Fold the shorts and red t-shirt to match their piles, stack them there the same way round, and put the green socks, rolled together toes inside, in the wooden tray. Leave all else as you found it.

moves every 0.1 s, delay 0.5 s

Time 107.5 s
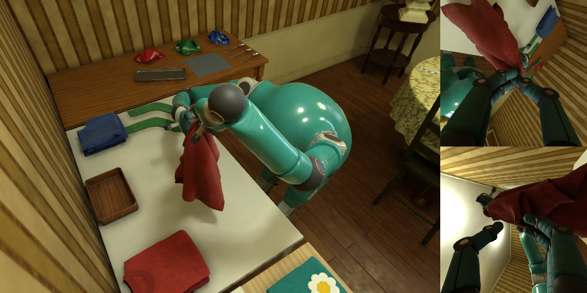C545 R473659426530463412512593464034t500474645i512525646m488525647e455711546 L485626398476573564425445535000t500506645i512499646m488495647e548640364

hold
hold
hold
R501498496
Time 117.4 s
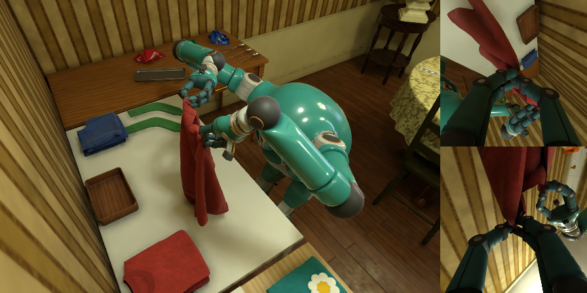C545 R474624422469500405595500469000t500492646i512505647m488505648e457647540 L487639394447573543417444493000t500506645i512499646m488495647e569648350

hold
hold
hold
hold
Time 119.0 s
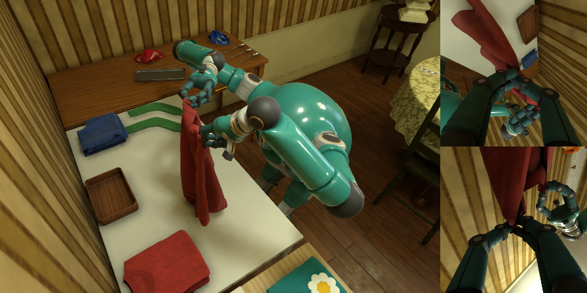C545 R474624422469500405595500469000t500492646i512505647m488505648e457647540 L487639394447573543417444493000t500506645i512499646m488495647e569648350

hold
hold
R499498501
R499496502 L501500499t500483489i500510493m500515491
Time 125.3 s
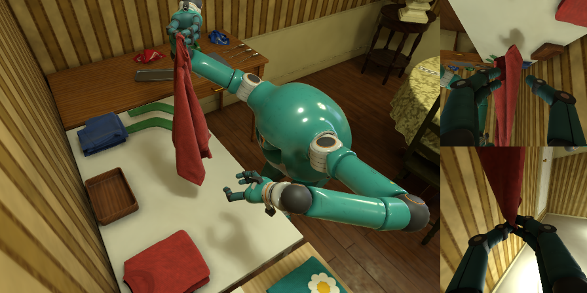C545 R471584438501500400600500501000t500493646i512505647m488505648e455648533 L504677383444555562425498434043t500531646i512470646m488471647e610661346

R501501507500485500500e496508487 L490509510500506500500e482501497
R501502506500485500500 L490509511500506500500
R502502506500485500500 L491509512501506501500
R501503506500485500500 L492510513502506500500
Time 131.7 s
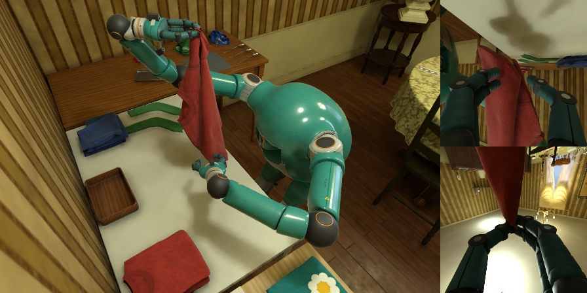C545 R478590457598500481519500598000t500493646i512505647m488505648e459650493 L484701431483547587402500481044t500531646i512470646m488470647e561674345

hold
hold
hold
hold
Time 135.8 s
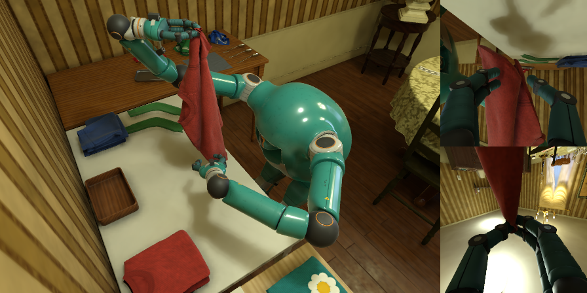C545 R478590457598500481519500598000t500493646i512505647m488505648e459650493 L484701431483547587402500481044t500531646i512470646m488470647e561674345

R499488500499500494500e502500495 L494502504511503501500t500501500m500499500
R498489500499500494500e502501494 L494503503511503502500
R498489500499500494500 L495502503511503502500
R498488501498500494500 L494502504511503501500
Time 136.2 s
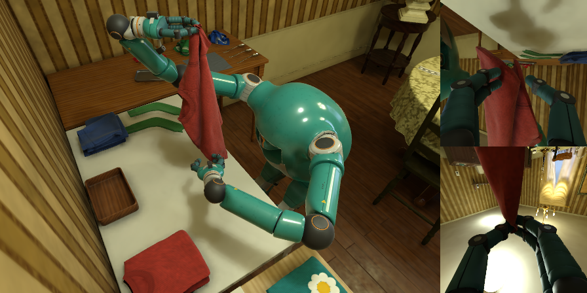C545 R477587457598494481519500598000t500493646i512505647m488505648e459649493 L483702432486537592401501484039t500528645i512472646m488473646e558680345

R499489501498500494500 L494503505510503501500
R499489501499500494500 L494502505510503501500
R498489500499500494500e502501494 L495502504511503501500
R498488500499500494500e503500493 L494502504511503501500
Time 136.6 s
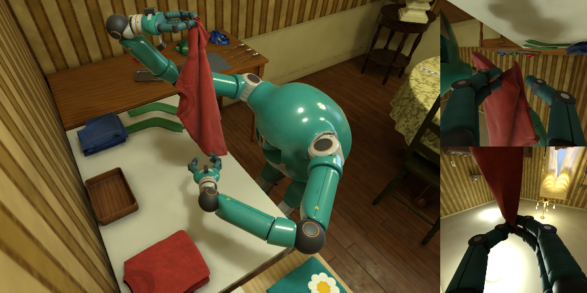C545 R477582457597485481519500598000t500493646i512505647m488505648e460649491 L480702434490521597401501489040t500529645i512472646m488472646e555690347

R498489500499500494500e502501494 L495502504510503501500
R499491501499500495500e501501495 L496502503508503501500
R499494500499500497500e502501496 L497502503506502501500
R500496500
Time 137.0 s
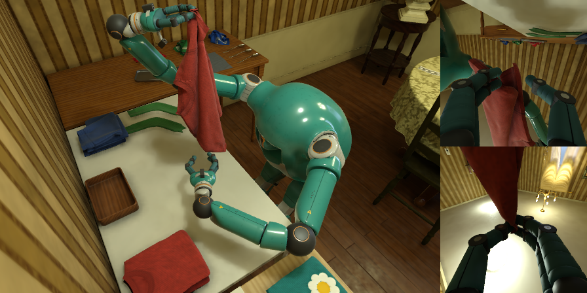C545 R476577457595476482519500598000t500493646i512505647m488505648e461650490 L478703436494505600400501494040t500529645i512472646m488472646e551699350

R500498500500500499500
R500500500
hold
hold
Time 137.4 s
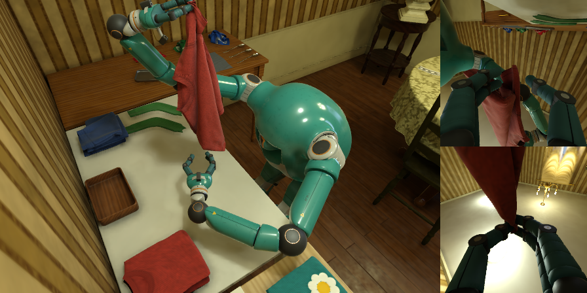C545 R475573457594470482519500598000t500493646i512505647m488505648e461650488 L476703437499493600400500499040t500529645i512472646m488472646e548706353

hold
hold
L499500500501500500500
hold
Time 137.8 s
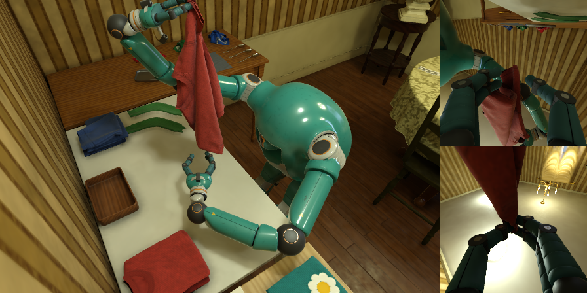C545 R475572457593469482519500598000t500493646i512505647m488505648e461650487 L476703438499492600400500499040t500529645i512472646m488472646e547706354

L500500500500500500500
hold
hold
hold
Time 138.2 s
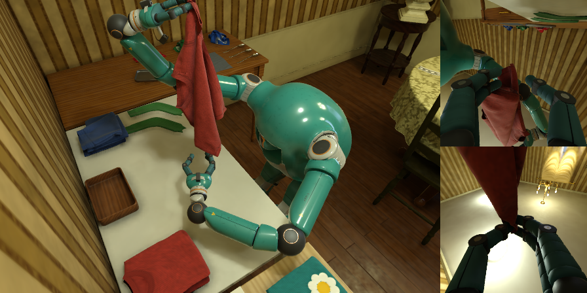C545 R475572457593469482519500598000t500493646i512505647m488505648e461650487 L476703438498492600400500498040t500529645i512472646m488472646e547706354

hold
hold
hold
hold
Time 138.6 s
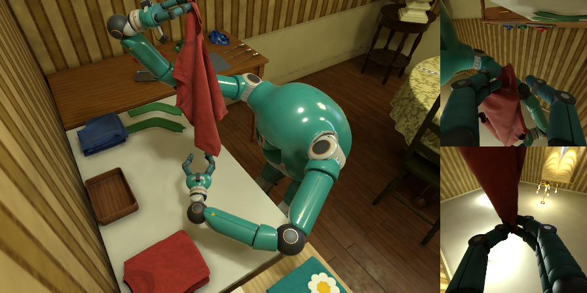C545 R475572457593469482519500598000t500493646i512505647m488505648e461650487 L476703438498492600400500498040t500529645i512472646m488472646e547706354

hold
hold
hold
hold
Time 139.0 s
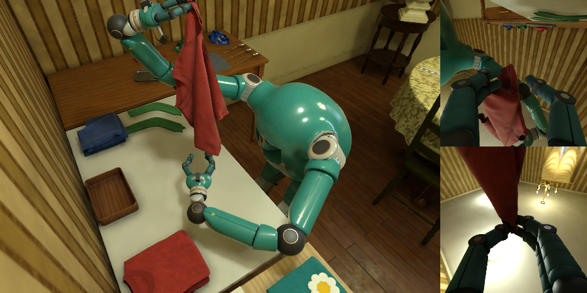C545 R475572457593469482519500598000t500493646i512505647m488505648e461650487 L476703438498492600400500498040t500529645i512472646m488472646e547706354

hold
hold
hold
hold
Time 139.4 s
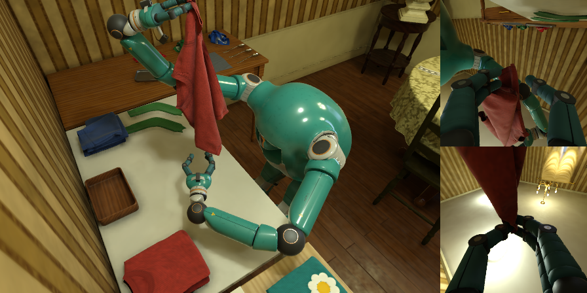C545 R475572457593469482519500598000t500493646i512505647m488505648e461650487 L476703438498492600400500498040t500529645i512472646m488472646e547706354

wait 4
L500499504502500500500
L500498509505500500500
L500497514507500500500
L500496517508500500500
L500496519508500500500
L500497519509500500500
L500496518509500501500
L500496517508500500500e495513510
L500497515507500500500e495509508
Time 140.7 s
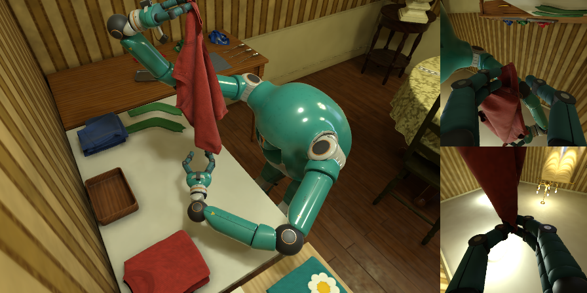C545 R475572457593469482519500598000t500493646i512505647m488505648e461650487 L476702442499484599400500499040t500529645i512472646m488472646e546711356

L500499511505500500500e497509507
L500499505
hold
hold
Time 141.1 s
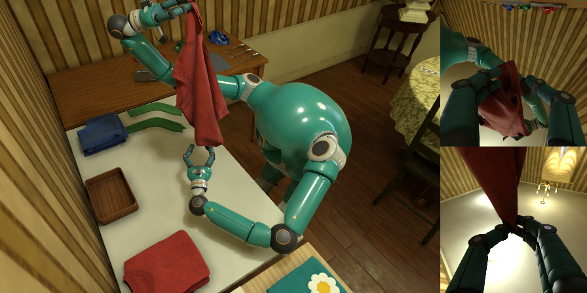C545 R475572457593469482519500598000t500493646i512505647m488505648e461650487 L476700450499472596400500499040t500529645i512472646m488472646e544718361

hold
hold
hold
hold
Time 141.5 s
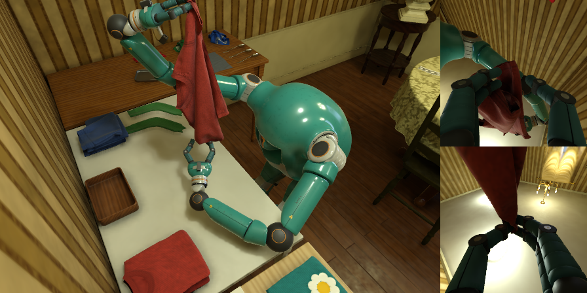C545 R475572457593469482519500598000t500493646i512505647m488505648e461650487 L476699454499466594400500499040t500529645i512472646m488472646e543720363

L500499504t500498500i500502500m500502500
L500497509t500497500
L499495513t500487497i500509498m500510498
L499494515t500497500i500502500m500502500
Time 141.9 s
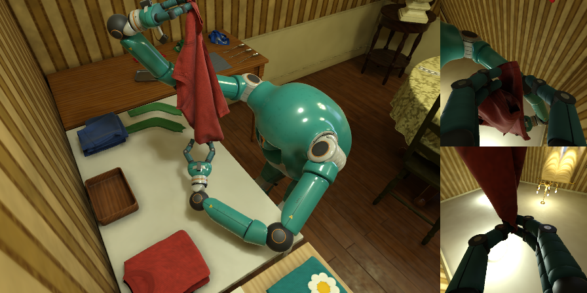C545 R475572457593469482519500598000t500493646i512505647m488505648e461650487 L476699454499466594400500499040t500529645i512472646m488472646e543720363

L499494516t500488497i500510498m500510498
L500494516t500504502i500499501m500498501
L500494516i500498501m500498501
L500494515t500507502
L499495512
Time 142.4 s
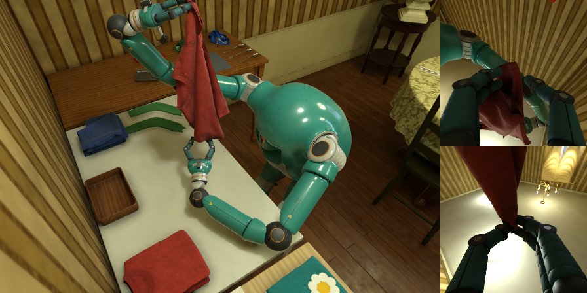C545 R475572457593469482519500598000t500493646i512505647m488505648e461650487 L476697458499466594400500499028t500522644i512477646m488477646e541720365

L499496509
hold
hold
L500500500
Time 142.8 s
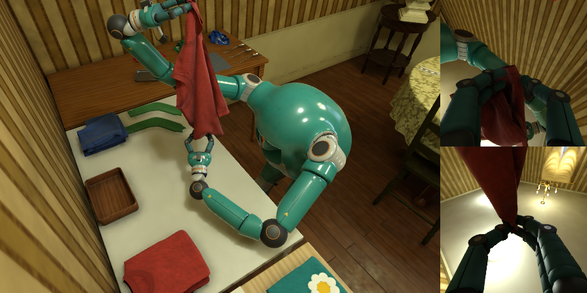C545 R475572457593469482519500598000t500493646i512505647m488505648e461650487 L476695465499466594400500499029t500523645i512478646m488477646e538720367

hold
hold
hold
hold
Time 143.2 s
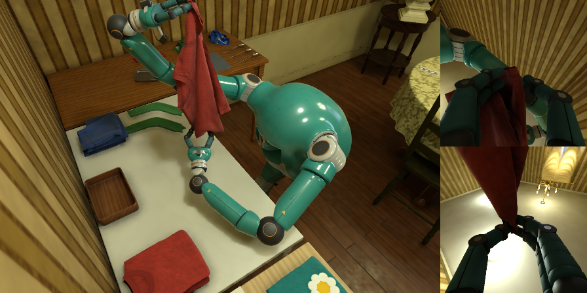C545 R475572457593469482519500598000t500493646i512505647m488505648e461650487 L475693468499466594400500499032t500525646i512476646m488476647e536720368

hold
hold
hold
hold
hold
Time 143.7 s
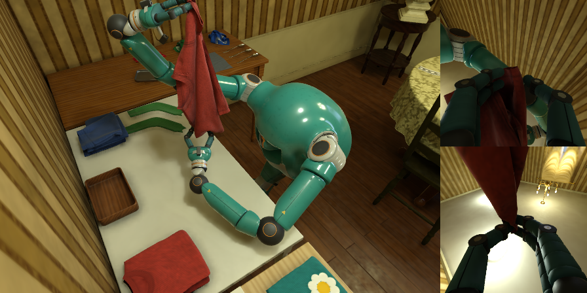C545 R475572457593469482519500598000t500493646i512505647m488505648e461650487 L475693468499466594400500499032t500525646i512476646m488476647e536720368

hold
hold
L497500506
L494499512
L495499510
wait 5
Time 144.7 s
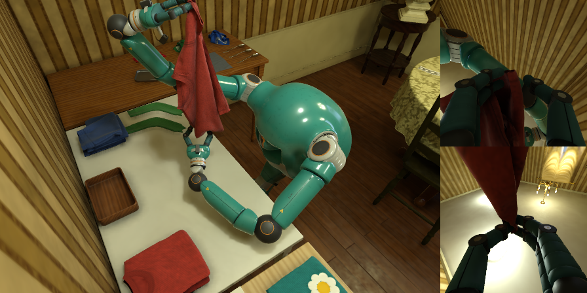C545 R475572457593469482519500598000t500493646i512505647m488505648e461650487 L474693471499466594400500499032t500525646i512476646m488476647e534720371

hold
hold
hold
hold
